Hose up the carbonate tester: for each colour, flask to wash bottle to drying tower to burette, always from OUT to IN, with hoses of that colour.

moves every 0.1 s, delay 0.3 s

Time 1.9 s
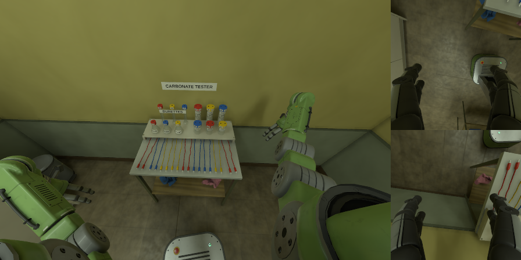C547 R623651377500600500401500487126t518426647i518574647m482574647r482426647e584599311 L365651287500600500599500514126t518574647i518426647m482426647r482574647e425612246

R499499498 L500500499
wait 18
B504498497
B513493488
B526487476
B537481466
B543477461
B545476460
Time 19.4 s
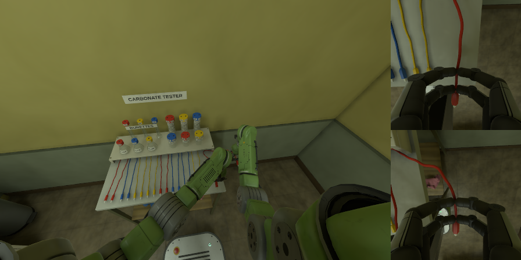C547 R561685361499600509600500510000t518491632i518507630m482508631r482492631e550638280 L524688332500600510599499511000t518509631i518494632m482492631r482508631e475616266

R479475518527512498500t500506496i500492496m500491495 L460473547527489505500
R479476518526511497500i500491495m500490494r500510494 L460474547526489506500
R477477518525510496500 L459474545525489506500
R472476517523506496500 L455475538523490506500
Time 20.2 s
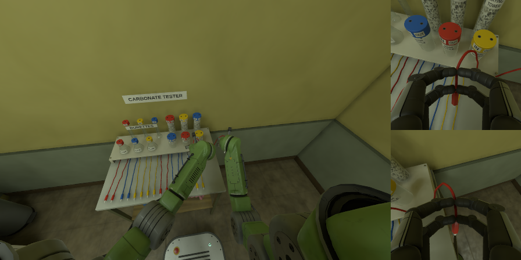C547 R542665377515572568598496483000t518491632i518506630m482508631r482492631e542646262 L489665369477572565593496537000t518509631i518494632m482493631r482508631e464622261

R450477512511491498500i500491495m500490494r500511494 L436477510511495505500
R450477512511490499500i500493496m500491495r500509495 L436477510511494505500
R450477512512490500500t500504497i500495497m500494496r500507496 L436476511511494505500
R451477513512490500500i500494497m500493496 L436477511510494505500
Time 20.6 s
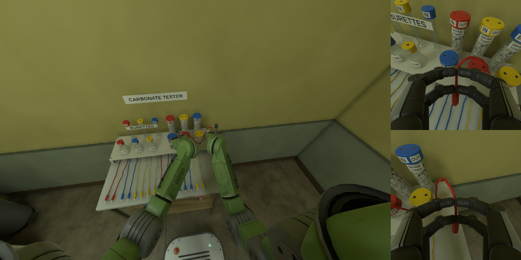C547 R522655384509559581600495493000t518491632i518506630m482508631r482492631e538645264 L463655375468559574590495543000t518509631i518494632m482493631r482508631e456624256

R450476513512490500500t500505496m500492495r500508495 L436476511510494505500
R450477512511490500500t500506496i500493496m500491495r500509495 L437477510510495505500
R451477512511490501500i500492495m500490494r500510494 L437477510511495506500
R452477513511490501500t500507496i500491495 L437477511511494506500
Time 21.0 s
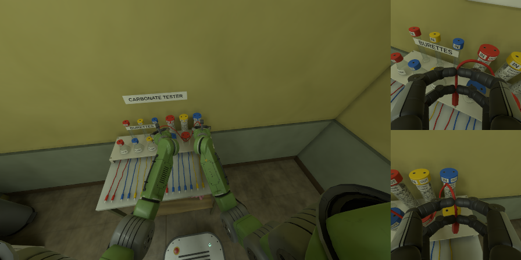C547 R501645389497545589600494506000t518491632i518506630m482508631r482492631e534644268 L436646380458546578587494550000t518509631i518494632m482493631r482508631e450625255

R452477514512490502500 L438477512510494506500
R455480517512491502500 L443480515510495506500
R462485521511493502500 L450484520510496506500
R469489527511496503500r500511494 L458489525510497507500
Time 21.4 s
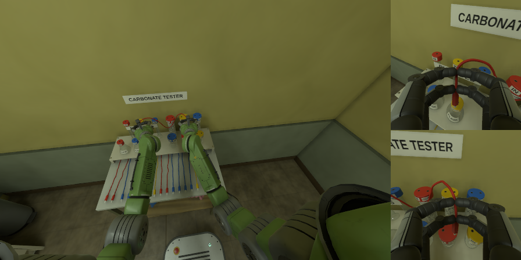C547 R480636395484530594598493518000t518491632i518506630m482508631r482492631e528641273 L410636385449531581583493555000t518509631i518494632m482493631r482508631e446626258

R474493531512498503500 L464493530510498507500
R477495532512498503500 L469495531510499507500
R481496529510499503500 L474496529509500506500
R485497523508499502500 L481497523507500505500
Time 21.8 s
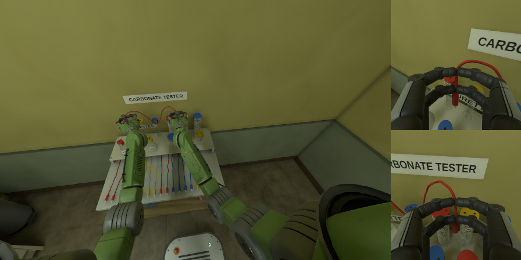C547 R465630406478514596597493524000t518491632i518506630m482508631r482492631e521636282 L390631395443514581581493558000t518509631i518494632m482493631r482508631e440626268

R490498515506499501500 L488497515505500503500
R495498508t500506496i500492496m500491495r500509495 L494497508503500502500
R499497503502500501500t500504497i500495498m500493497r500507497 L498497503t500495497i500508495m500508496r500492496
R501498501m500494497r500506497 L500497501t500497498i500506497m500506497r500494497
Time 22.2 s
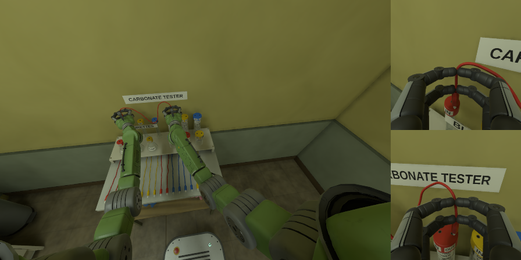C547 R458629416476502597597493524000t518491632i518506630m482508631r482492631e516630289 L381629405442502582581493558000t518509631i518494632m482493631r482508631e436627278

L501498500501500500500
hold
hold
hold
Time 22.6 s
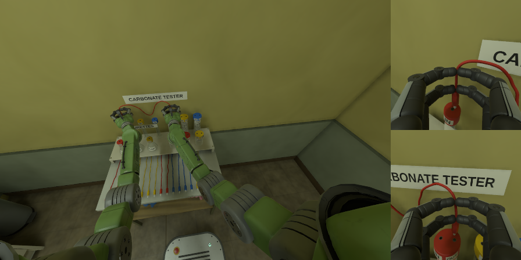C547 R457629418476500597597493524000t518491632i518506631m482508632r482492632e514629292 L380629406442500582582493557000t518509631i518494632m482492632r482509631e435627280

hold
L501498498
hold
hold
R504498499
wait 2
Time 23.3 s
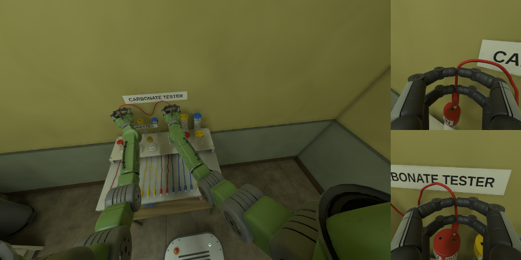C547 R457629418476500597597493524000t518491632i518506631m482508632r482492632e514629291 L380629406442500582582493557000t518510631i518494632m482492632r482509631e435627280

R501498498
hold
L501499498500500501500
R501499498498500499500 L502500497500500503500
R500501497495500497500 L503501496500500505500
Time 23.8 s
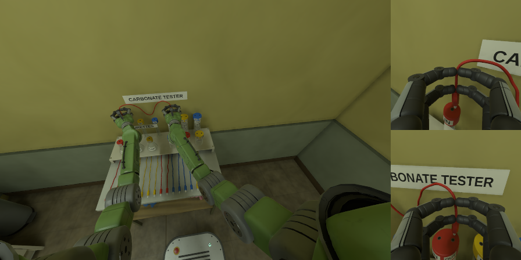C547 R458629418476500597597493524000t518491632i518506631m482508632r482492632e515629291 L380629406442500582582493557000t518510631i518494632m482492632r482509631e435627280

R499503497495500497500 L502502497500500506500
R498505498495500497500 L501503498500500505500
R499506500 L499505501500500503500
R500506502 L499506502
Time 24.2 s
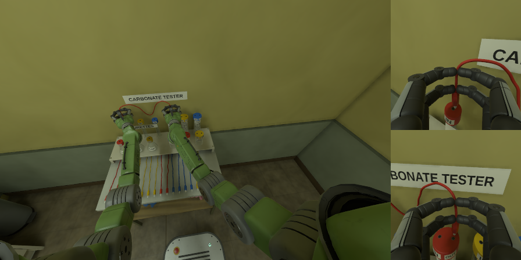C547 R457629417476504597597491525000t518491632i518506631m482508632r482492632e515629291 L380630405442498582582497557000t518510631i518494632m482492632r482509631e435629279

R501507503 L499505502
R501505501 L500505501
R502503499 L501503499
R502503497 L502503497
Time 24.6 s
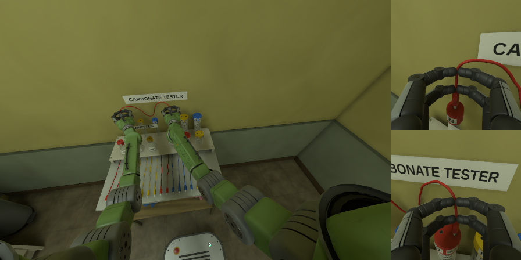C547 R457633418476508597596490525000t518491632i518506631m482508632r482492632e514628292 L379632406443495582582500557000t518510631i518494632m482492632r482509631e435629280

R502503498m500493496r500507496 L502503497t500496497i500507496m500507496r500493496
Rt500505497i500494497m500492496r500508496 Lt500495497i500507495r500492496
Rt500505496i500493496m500491495r500509495 Li500508495m500508495r500491495
Rt500506496i500492496 Lt500494496i500509494m500509494
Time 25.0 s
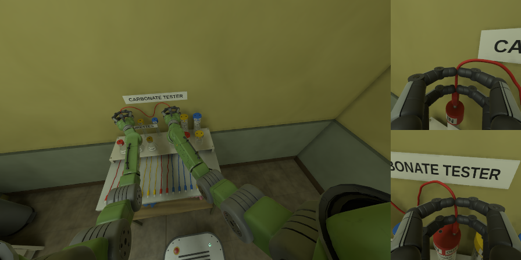C547 R456633418476508597596490525000t518491632i518506631m482508632r482492632e514628293 L379633407443495582582500557000t518510631i518494632m482492632r482509632e434630281

Ri500491495m500489494r500511494 Lt500493496i500510494m500510494r500490494
R502505499t500509494i500488493m500486492r500514492 L501505499t500491494i500513491m500513491r500486491
R501513499t500514490i500481486m500479485r500521485 L501513499t500486490i500520484m500521485r500479485
R501521500t500517486i500476481m500475480r500526479 L501521499t500483487i500525479m500525480r500475480
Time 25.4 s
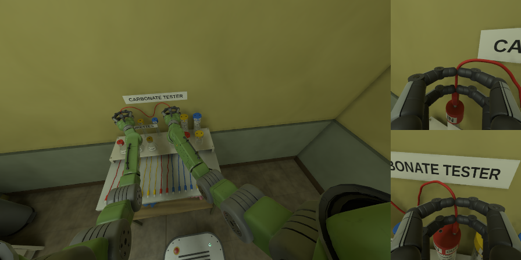C547 R456633418476508597596490525000t518491632i518506631m482508632r482492632e513628293 L379633407443495582582500557000t518509631i518494632m482493632r482508631e434630281

R501525501t500517486m500475480 L500526500
R502530501t500517486 L500530500r500475481
R502534501 L499534501
R502533502 L499536501
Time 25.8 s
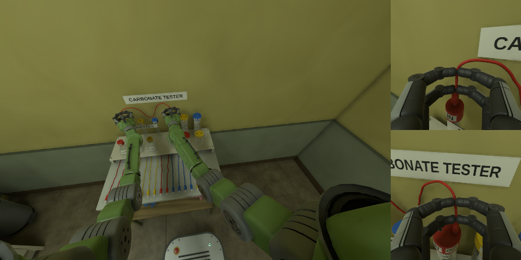C547 R456635420476506597596491525000t518492632i518506630m482507631r482493632e512627296 L379635408443493582582500558000t518509631i518494631m482493631r482508631e433630284

R502534502 L499536501
hold
hold
hold
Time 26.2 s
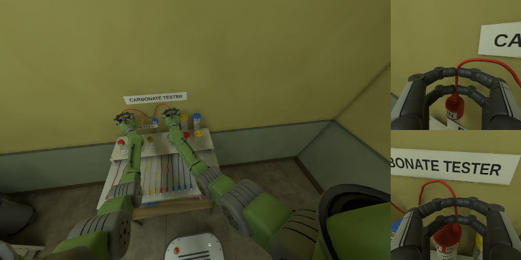C546 R455637422476504597596491525000t518492632i518506630m482507631r482493632e511625299 L378637410443492581582499558000t518509631i518494631m482493631r482508631e432630288

R502522501 L499521501
R501510501 L499510501
R501501500m500475480 L500501500
R501494499 L501495499
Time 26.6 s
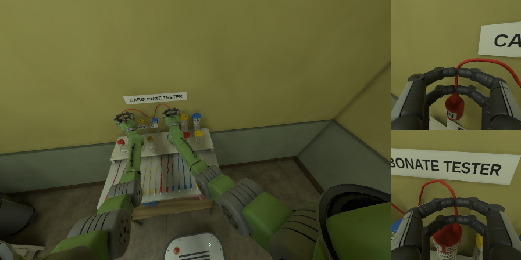C546 R455636422476505597596491525000t518492632i518506630m482507631r482493632e511626299 L378636411443492581582499558000t518509631i518494631m482493631r482508631e432630288

R501493499m500475481 L501494498
R501493498
hold
Lt500486491i500521485m500521486r500480486
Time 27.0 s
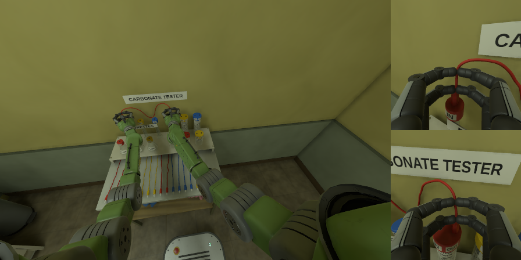C547 R456635419476509597596490525000t518492632i518506630m482507631r482493631e513627293 L379635407443496582582500557000t518509631i518494631m482493631r482507631e434630281

Lt500489493i500517489m500517490r500484490
Lt500487491i500519486m500519487r500482487
R502495497t500514489i500480485m500479485r500521484 L502496496t500490493i500515489m500515490r500486490
R502495495t500500495i500496494m500496494r500505493 L503496495t500502497i500500495m500501496r500500496
